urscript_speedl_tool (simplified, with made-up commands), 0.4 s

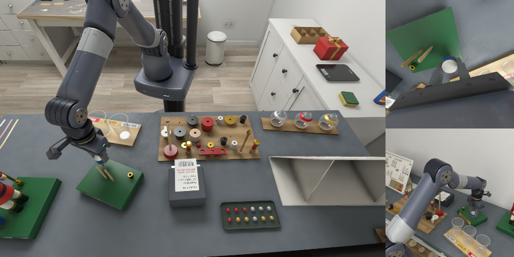R -297 572 309, -1 100 1, -93 -1 36, 34. Base. Camera 667, 3 79 61, 100 -3 0

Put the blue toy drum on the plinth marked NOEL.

speedl(in_tool([0.015, 0.008, 0.026, 0.00, 0.00, 0.00]), a=5)
rq_move(255)
set_base([0.000, 0.000, 0.000])
